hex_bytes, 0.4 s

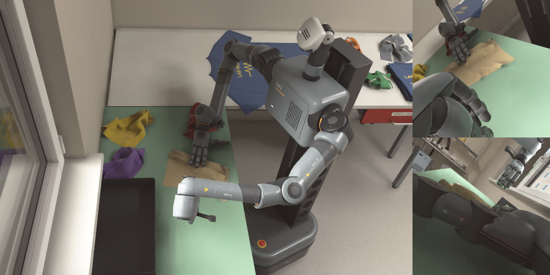R 86 1389 1200, -5 90 -44, -12 -44 -89, 96, tips 124 1 32, 34 144 95, 6 154 101, -22 145 97. L 45 1250 809, -1 100 -4, -11 -4 -99, 7, tips 17 -35 124, 25 -58 125, 6 -58 124, -14 -59 121. Base. Camera 2133, 6 72 70, 100 -8 0

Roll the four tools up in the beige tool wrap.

7FE86B82C80F7EE810000800800800800800800800800800800800800800800800800800800EDE800800800800800800800800800800800800800800800
